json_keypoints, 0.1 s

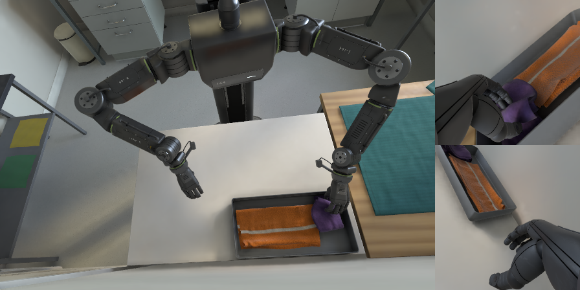R 456 -232 123, 0 0 -100, 94 35 0, 50, tips 12 8 105, 18 70 105, 4 71 105, -11 71 103, -23 73 92. L 595 240 46, 20 -18 -96, -94 23 -24, 32, tips 13 -17 104, 18 -62 105, 3 -61 105, -11 -61 102, -23 -62 92. Base. Camera 708 -72 959, -44 -6 -90, 15 98 -13
{"right": {"points": [455.5, -232.1, 242.9, 423.0, -244.3, 122.8, 488.7, -219.6, 123.1], "thumb": [12.5, 7.7, 104.6], "index": [17.8, 70.3, 105.3], "middle": [3.6, 70.7, 105.1], "ring": [-11.0, 70.7, 102.5], "little": [-23.0, 72.5, 91.8]}, "left": {"points": [571.0, 261.9, 161.6, 570.8, 246.1, 39.9, 619.5, 234.4, 52.3], "thumb": [12.9, -17.3, 104.2], "index": [17.9, -61.6, 105.3], "middle": [3.2, -61.4, 104.9], "ring": [-10.7, -60.6, 102.4], "little": [-23.5, -62.1, 91.9]}, "base": [0.0, 0.0, 0.000]}

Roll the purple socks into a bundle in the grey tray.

{"right": {"points": [455.4, -232.0, 243.1, 422.9, -244.1, 122.9, 488.6, -219.4, 123.2], "thumb": [12.6, 7.1, 104.8], "index": [17.6, 71.0, 105.5], "middle": [3.8, 70.8, 105.0], "little": [-23.1, 72.8, 91.2]}, "left": {"points": [570.0, 263.9, 167.4, 564.9, 247.9, 44.6, 623.5, 232.0, 60.2], "thumb": [12.9, -9.4, 104.2], "index": [17.9, -68.5, 105.2], "middle": [3.2, -68.9, 104.9], "ring": [-10.7, -69.4, 102.4], "little": [-23.0, -71.5, 91.9]}, "base": [-0.1, -0.1, 0.000]}
